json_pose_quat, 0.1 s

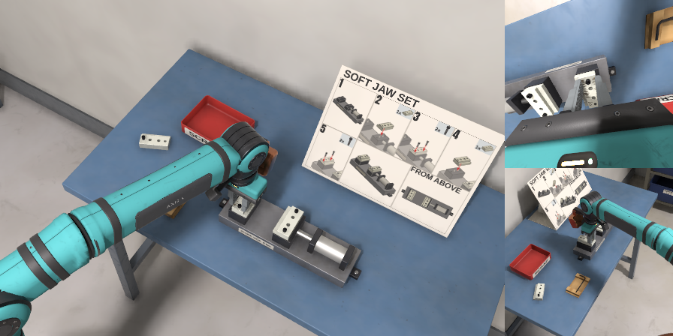R 693 -182 107, -1 0 -100, -2 100 0, 24. Camera 124 -525 1240, 49 27 -83, 55 -83 5
{"arm": {"position": [0.693, -0.182, 0.107], "rotation": [0.003, 0.011, -1.000, -0.001], "gripper": 0.024}}

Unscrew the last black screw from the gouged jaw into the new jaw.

{"arm": {"position": [0.693, -0.182, 0.103]}}
